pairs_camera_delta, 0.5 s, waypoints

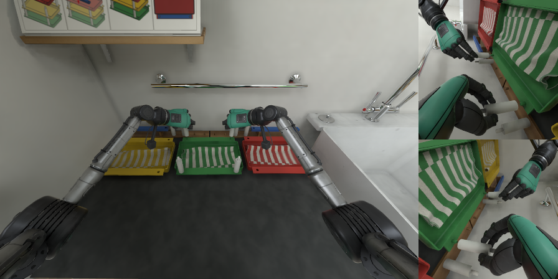R 107 -64 647, 0 2 100, -100 0 0, 15, tips 16 30 124, 24 61 125, 7 60 125, -10 43 56, -22 42 51. L -109 -63 648, 1 4 100, -100 1 1, 15, tips 15 -30 124, 24 -61 126, 6 -59 125, -10 -43 56, -22 -42 51. Base. Head 0 33. Camera 511, 0 -73 -69

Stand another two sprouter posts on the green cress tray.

R: position x=+1 y=+2 z=+0 grip=-15 thumb thumb_x=+1 thumb_y=+9 thumb_z=-2 index index_x=-1 index_y=-5 index_z=-1 middle middle_x=+0 middle_y=-3 middle_z=-1 ring ring_x=+0 ring_y=+0 ring_z=+1 little little_x=+0 little_y=+0 little_z=+0 | L: position x=-3 y=+2 z=+2 rotation rx=-0.1 ry=-0.1 rz=+0.0 grip=-15 thumb thumb_x=+1 thumb_y=-9 thumb_z=-3 index index_x=-1 index_y=+5 index_z=-2 middle middle_x=+0 middle_y=+5 middle_z=-2 ring ring_x=+0 ring_y=+0 ring_z=+0 little little_x=+1 little_y=+1 little_z=+1 | base forward=+0 left=+0 turn_left=+0.0
